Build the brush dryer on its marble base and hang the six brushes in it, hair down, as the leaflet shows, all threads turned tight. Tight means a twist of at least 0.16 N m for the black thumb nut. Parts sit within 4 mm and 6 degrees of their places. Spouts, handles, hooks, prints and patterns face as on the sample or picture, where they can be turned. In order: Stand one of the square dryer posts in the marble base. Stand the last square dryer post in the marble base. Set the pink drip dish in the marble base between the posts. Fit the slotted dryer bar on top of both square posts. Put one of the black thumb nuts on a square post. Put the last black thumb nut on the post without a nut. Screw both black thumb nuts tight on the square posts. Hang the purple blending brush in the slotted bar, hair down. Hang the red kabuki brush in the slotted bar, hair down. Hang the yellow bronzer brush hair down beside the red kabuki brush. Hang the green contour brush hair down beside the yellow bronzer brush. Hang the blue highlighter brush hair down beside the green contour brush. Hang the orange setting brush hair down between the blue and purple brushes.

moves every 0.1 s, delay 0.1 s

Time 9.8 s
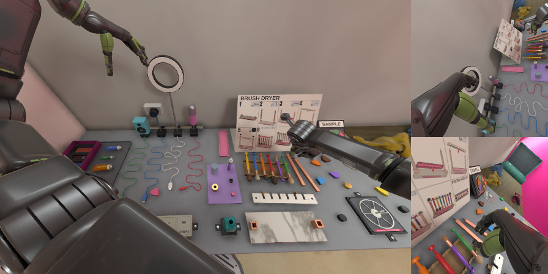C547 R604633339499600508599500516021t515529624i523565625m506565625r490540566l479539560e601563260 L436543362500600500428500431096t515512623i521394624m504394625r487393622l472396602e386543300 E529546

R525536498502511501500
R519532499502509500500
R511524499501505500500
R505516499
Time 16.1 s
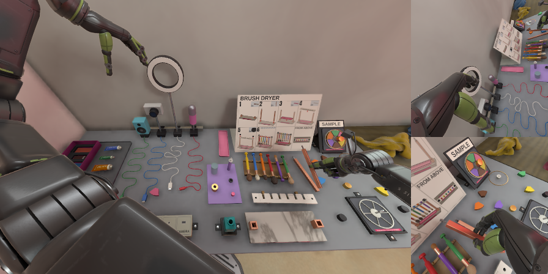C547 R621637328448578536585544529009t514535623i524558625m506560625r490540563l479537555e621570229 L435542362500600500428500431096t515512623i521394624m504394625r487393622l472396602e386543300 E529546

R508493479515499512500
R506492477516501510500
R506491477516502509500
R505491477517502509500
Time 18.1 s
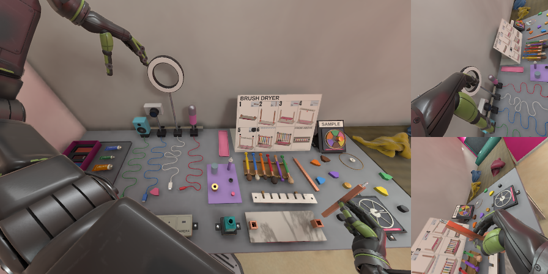C547 R610621279496514599596526500009t514535623i524558625m506560625r490540563l479537555e619575176 L436542363500600500428500431096t515512623i521394624m504394625r487393622l472396602e386543301 E529546

R493507489501506500500
R498505497
hold
hold
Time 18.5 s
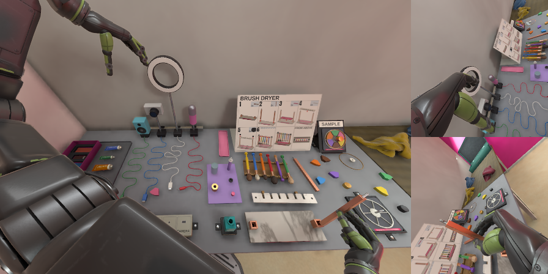C547 R608623276501513599596526495009t514535623i524558625m506560625r490540563l479537555e618578176 L436542363500600500428500431096t515512623i521394624m504394625r487393622l472396602e386543300 E529546

R500499500
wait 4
R500500500
hold
hold
hold
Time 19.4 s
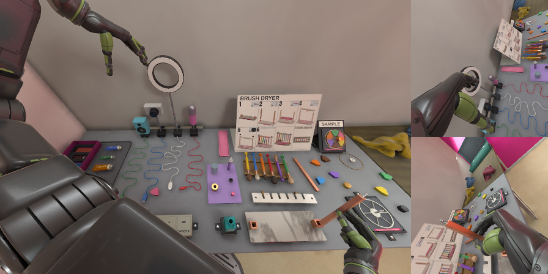C547 R608624277501513599596526496009t514535623i524558625m506560625r490540563l479537555e618579176 L436542363500600500428500431096t515512623i521394624m504394625r487393622l472396602e386543301 E529546

R500498501499500501500
R499498503497500502500
R499500502
R499504500
R500505499
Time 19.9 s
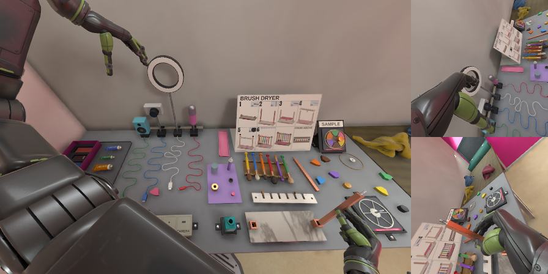C547 R608624278501515599596528495009t514535623i524558625m506560625r490540563l479537555e618579177 L436542363500600500428500431096t515512623i521394624m504394625r487393622l472396602e386543301 E529546

R501504500
R502502501
R503501501
R503500501501501499500
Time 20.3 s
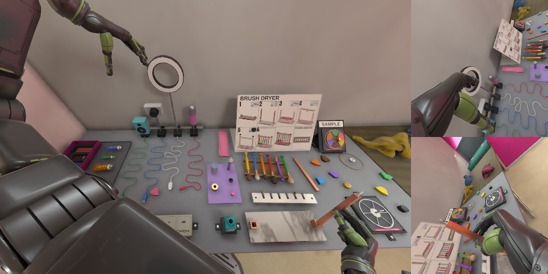C547 R608626278501516599596528495009t514535623i524558625m506560625r490540563l479537555e618580178 L436542363500600500428500431096t515512623i521394624m504394625r487393622l472396602e386543301 E529546

R501500500502501498500
R497502496506500495500
R492503491510500491500
R490506488512500489500
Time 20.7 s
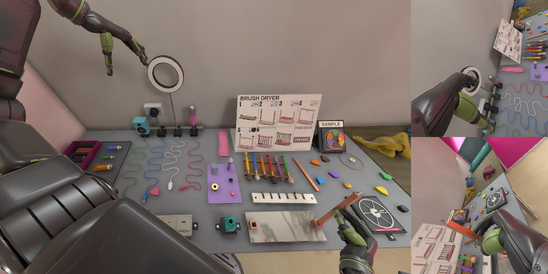C547 R608626278502509600597523496009t514535623i524559625m506560625r490540563l479537555e617584178 L436542363500600500428500431096t515512623i521394624m504394625r487393622l472396602e386543300 E529546

R489508488512500489500
R492511491508500492500
R495512495505500496500
R498510498
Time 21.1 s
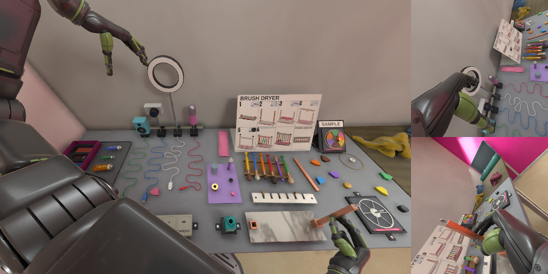C547 R604630274502495600600509498009t514535623i524558625m506560625r490540563l479537555e613592179 L436542363500600500428500431096t515512623i521394624m504394625r487393622l472396602e386543301 E529546

R499508499501500499500
hold
R500501499
hold
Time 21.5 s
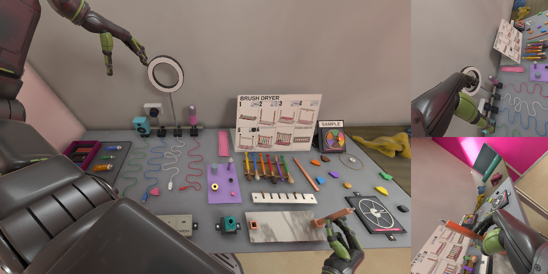C547 R603633273502493600600508498009t514535623i524558625m506560625r490540563l479537555e612593180 L436542363500600500428500431096t515512623i521394624m504394625r487393622l472396602e386543301 E529546

hold
R501501500500499501500t501510497i499494498m500496499
Rt500503499i500498499m500499499
Rt500499500i500501500m500501500
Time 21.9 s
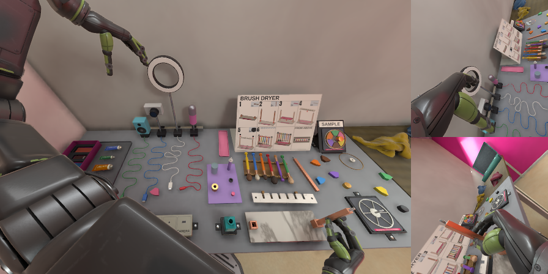C547 R604633273502493600600509499010t515535624i524559625m506560626r490540563l479537555e612593180 L436542363500600500428500431096t515512623i521394624m504394625r487393622l472396602e387543301 E529546

Rt500497500i500503500m500503500
Rt500495500i500505500m500505500
Rt500491500i500509500m500508500r500500501l500501502
Rt500493501m500506500r500500502l500501503
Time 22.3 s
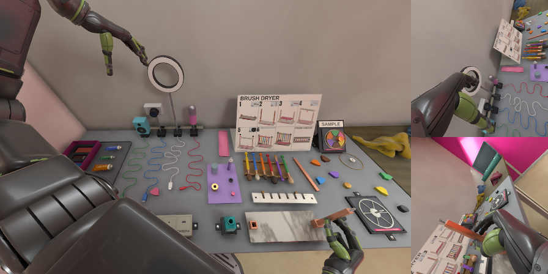C547 R603633273502493600600509499018t514531624i525563625m506565625r490540563l479537555e612593180 L436542363500600500428500431096t515512623i521394624m504394625r487393622l472396602e386543301 E529546

Ri499505501
hold
Ri499500500r500500501l500500501
Rt501500500
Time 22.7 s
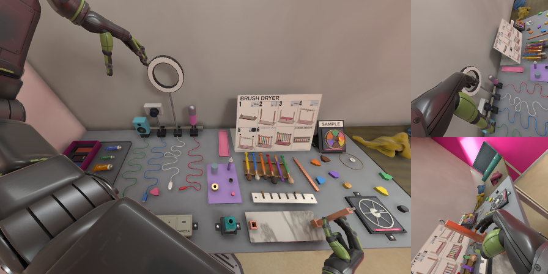C547 R603633273502493600600509499030t514525625i524569626m506570625r490540565l479538558e612593180 L436542363500600500428500431096t515512623i521394624m504394625r487393622l472396602e386543301 E529546

Rl500501501
hold
Rl500501501
Re497502496
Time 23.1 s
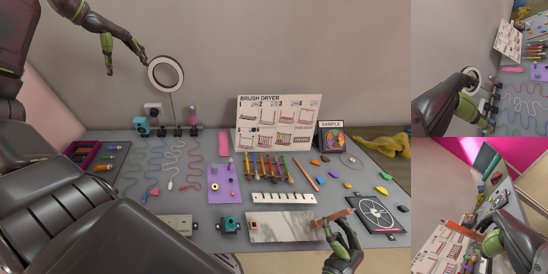C547 R603633273502493600600509499030t515525625i523569625m506570625r490540566l478539559e612593180 L436542363500600500428500431096t515512623i521394624m504394625r487393622l472396602e386543301 E529546

Re493505490
Re489508485
Re487509484
Re486509484
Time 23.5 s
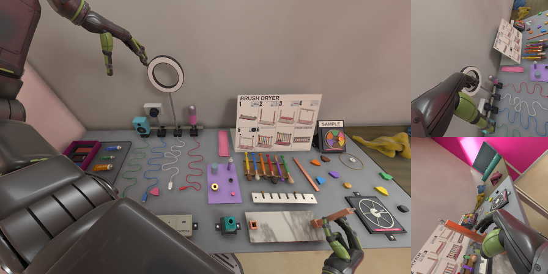C547 R603633273501493600600509499030t515525625i523569625m506570625r490540566l478539559e610595176 L436542363500600500428500431096t515512623i521394624m504394625r487393622l472396602e386543300 E529546

R500499499500501500500e486509485
Re484510485
R501500499e482510484
Re480511484
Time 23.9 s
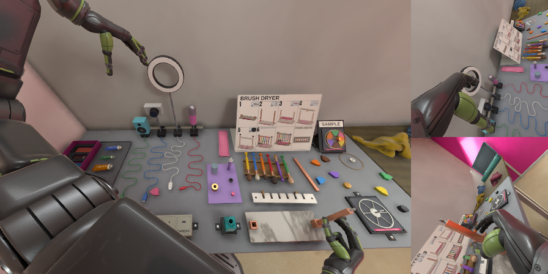C547 R603633273502493600600509499030t515525625i523569625m506570625r490540566l478539559e601600168 L436542363500600500428500431096t515512623i521394624m504394625r487393622l472396602e386543301 E529546

Re478511484
Re476512485
Re473513486
Re471514486
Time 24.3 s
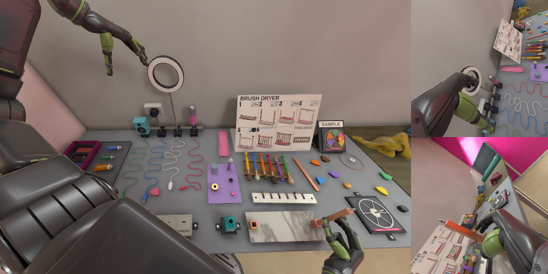C547 R603633273502493600600509499030t515525625i523569625m506570625r490540566l478539559e594604163 L436542363500600500428500431096t515512623i521394624m504394625r487393622l472396602e386543301 E529546

Re469514488
Re467514490
Re465513492
R501500498e466512493
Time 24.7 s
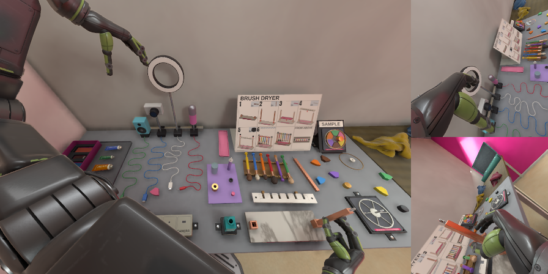C547 R603633274502493600600509499030t515525625i523569625m506570625r490540566l478539559e577612157 L436542363500600500428500431096t515512623i521394624m504394625r487393622l472396602e387543301 E529546

R501500490e479502490
R503500482500499500500
R510495479498496502500
R519488482497492504500
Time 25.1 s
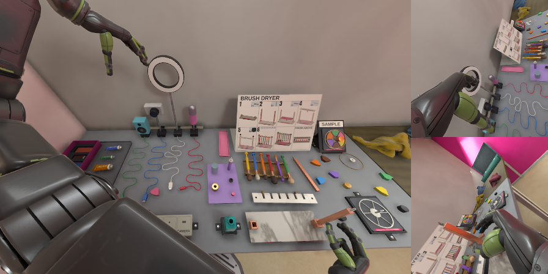C547 R605632267499495600600510501030t515525625i523569625m506570625r490540566l478539559e575608151 L436542363501600500428500431096t515512623i521394624m504394625r487393622l472396602e387543301 E529546

R528480498496487505500
R533475516495484505500
R535472525494484505500
R534472527493484506500
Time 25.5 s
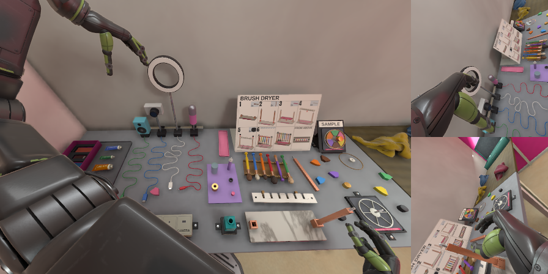C547 R617622271478501597596518522030t515525625i523569625m506570625r490540566l478539559e594592151 L436542363500600500428500431096t515512623i521394624m504394625r487393622l472396602e386543301 E529546

R528475527492484506500
R522480526491484505500
R510489525489485505500
R499497524488487504500
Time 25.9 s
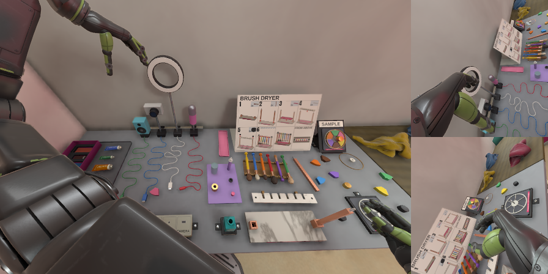C547 R624614283455511589586530541030t515525625i523569625m506570625r490540566l478539559e607583160 L436542363500600500428500431096t515512623i521394624m504394625r487393622l472396602e386543301 E529546

R492503521488489503500e528471526
R489506517488490502500e519482522
R488509517487491501500
R488511520486491500500
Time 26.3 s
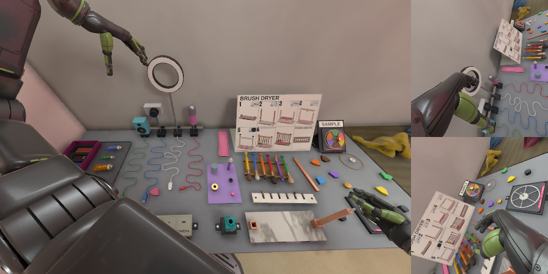C547 R620618291441524577578541547030t515525625i523569625m506570625r490540566l478539559e616576170 L435542363500600500428500431096t515512623i521394624m504394625r487393622l472396602e386543300 E529546

R491514524484491498500
R495517527483493496500
R500519529483495494500
R503520529483495492500
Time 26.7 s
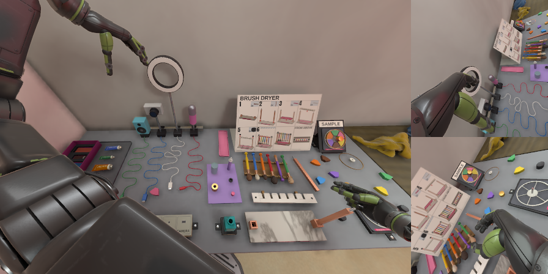C547 R617626302436545562576548544030t515525625i523569625m506570625r490540566l478539559e617588185 L436542363500600500428500431096t515512623i521394624m504394625r487393622l472396602e386543301 E529546

R505520528483496491500
R505520527484497491500
R505519527484497491500
R504517525484497490500
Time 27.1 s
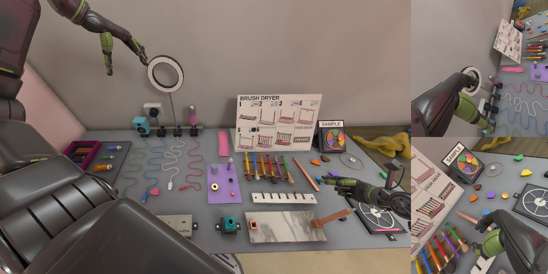C547 R620635312439563547579549537030t515525625i523569625m506570625r490540566l478539559e617593201 L436542363500600500428500431096t515512623i521394624m504394625r487393622l472396602e386543300 E529546

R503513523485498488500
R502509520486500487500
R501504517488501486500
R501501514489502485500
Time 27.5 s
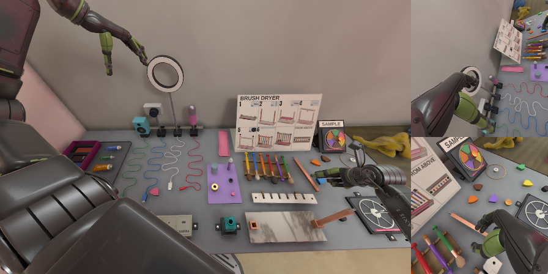C547 R621641321453584528587540528030t515525625i523569625m506570625r490540566l478539559e614592224 L435542362500600500428500431096t515512623i521394624m504394625r487393622l472396602e386543300 E529546

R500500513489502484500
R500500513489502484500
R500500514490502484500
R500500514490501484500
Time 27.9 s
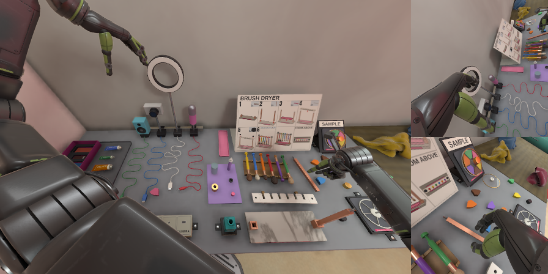C547 R623642327475596514596522520030t515525625i523569625m506570625r490540566l478539559e609589238 L435542362500600500428500431096t515512623i521394624m504394625r487393622l472396602e386543300 E529546

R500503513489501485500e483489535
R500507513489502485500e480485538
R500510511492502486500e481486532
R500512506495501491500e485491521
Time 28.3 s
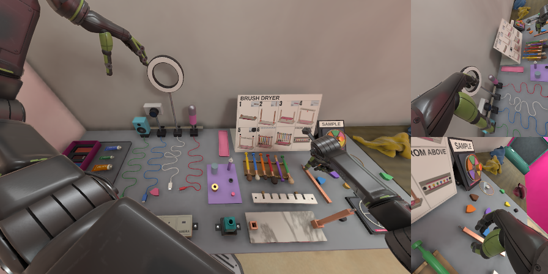C547 R623645332494600501599505516030t515525625i523569625m506570625r490540566l478539559e603585249 L435542362500600500428500431096t515512623i521394624m504394625r487393622l472396602e386543300 E529546

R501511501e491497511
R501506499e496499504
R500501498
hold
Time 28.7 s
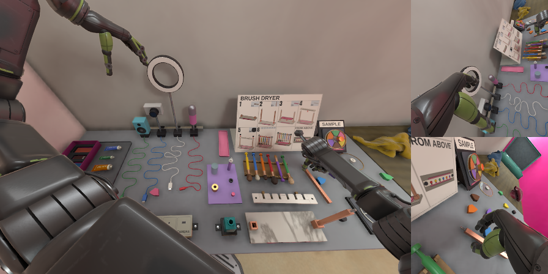C547 R624649333500600498599501515030t515525625i523569625m506570625r490540566l478539559e600583255 L436542362500600500428500431096t515512623i521394624m504394625r487393622l472396602e386543300 E529546

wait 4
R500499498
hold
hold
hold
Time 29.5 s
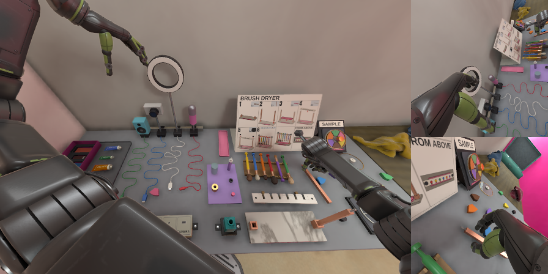C547 R623649333499600498599501515030t515525625i523569625m506570625r490540566l478539559e600583255 L436542362500600500428500431096t515512623i521394624m504394625r487393622l472396602e386543300 E529546

R508493498498500500500t500503500i500499500m500498500
R514488497496500499500t500508499i500497500m500496499r500500498l501500499
R511492497495500499500t500503499i500499500m500498499r500501500l501500500
R504500497495499499500t500498500m501500500r500500501
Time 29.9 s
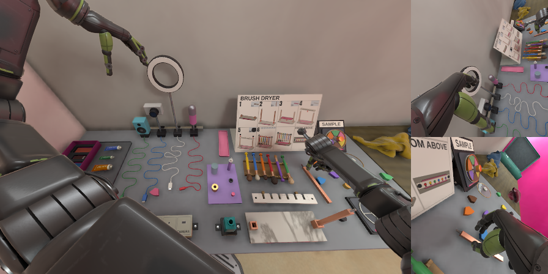C547 R627646332500600493599501515022t515530624i523567625m506567625r490540565l479539559e599581256 L436542362500600500428500431096t515512623i521394624m504394625r487393622l472396602e386543300 E529546

R501505498r500500501l500500501
R501506498
R500505498
Rm499500500
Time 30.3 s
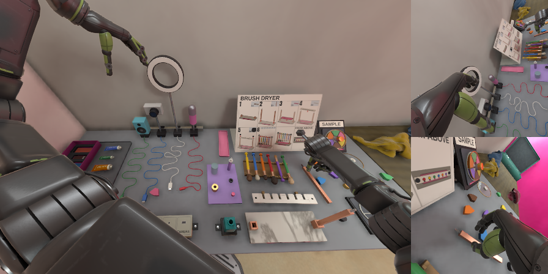C547 R628649332501600490599501516027t515526624i523568625m507568625r490540566l479539560e598582257 L436542362500600500428500431096t515512623i521394624m504394625r487393622l472396602e386543300 E529546

hold
hold
hold
R500505499
R500510499499501500500
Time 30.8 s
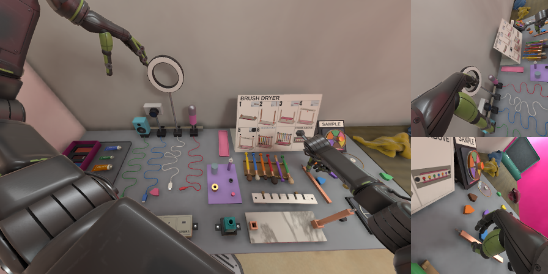C547 R628649332501600490599501516027t515526624i523568625m506568625r490540566l479539560e598582257 L436542362500600500428500431096t515512623i521394624m504394625r487393622l472396602e386543300 E529546

R499513498
R500513498
R500511498
R501507498
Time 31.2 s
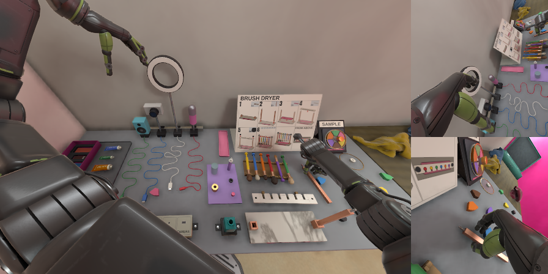C547 R627656332501599489599501515027t515526624i523568625m506568625r490540566l479539560e594584259 L436542362500600500428500431096t515512623i521394624m504394625r487393622l472396602e386543300 E529546

R500503498
hold
R500499499
hold
Rt500505500i500496500m500495500
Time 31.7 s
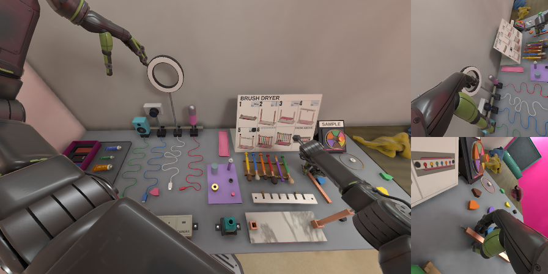C547 R628657331501599489599501515027t515526624i523568625m506568625r490540566l479539560e593585260 L436542362500600500428500431096t515512623i521394624m504394625r487393622l472396602e386543300 E529546

hold
R500499499500501500500t500505500i500495500m500495500
Rt500504500i500495500m500495500
R500498499501499500500t500504500i500495500m500495500
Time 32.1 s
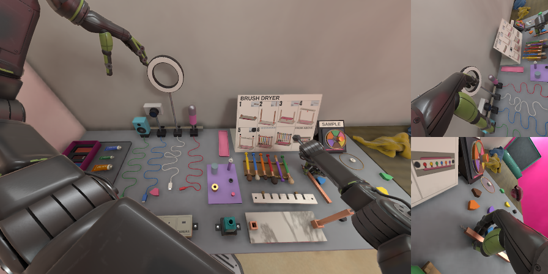C547 R627657332501599489599501514015t515532624i523562625m506561625r490540566l479539560e593585260 L436542362500600500428500431096t515512623i521394624m504394625r487393622l472396602e386543300 E529546

Rt500504500i500495500m500495500
Rt500499500i500495500m501500500
Rt500502499i500499499m500499499
Rt501512496i499496498m500495497r500500499l500500499
